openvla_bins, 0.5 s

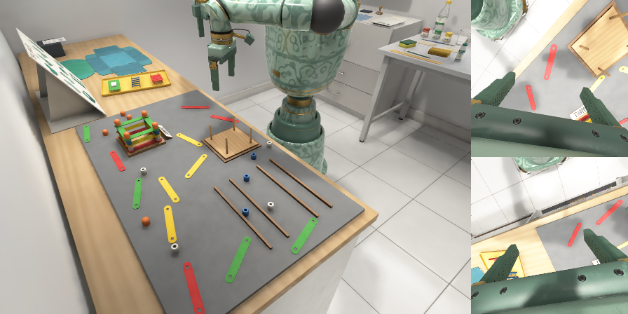R -104 -446 1053, 2 78 63, 46 55 -70, 110. L -38 -257 933, 1 77 63, -40 59 -71, 110. Base. Camera 550, -2 -78 -63

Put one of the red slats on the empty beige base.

128 128 128 128 128 128 255 130 179 169 127 129 125 79 128 128 128
